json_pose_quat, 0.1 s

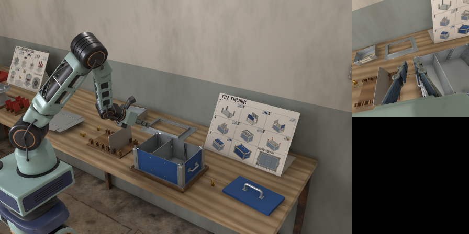R 560 -51 202, 80 0 -61, 0 -100 0, 22. Base. Camera -521 -1035 972, 72 53 -45, 58 -81 -3
{"arm": {"position": [0.560, -0.051, 0.202], "rotation": [0.001, -0.896, 0.001, -0.444], "gripper": 0.022}, "base": [0.000, 0.000, 0.000]}

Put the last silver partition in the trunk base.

{"arm": {"position": [0.562, 0.001, 0.198], "rotation": [0.001, -0.900, 0.001, -0.435]}}
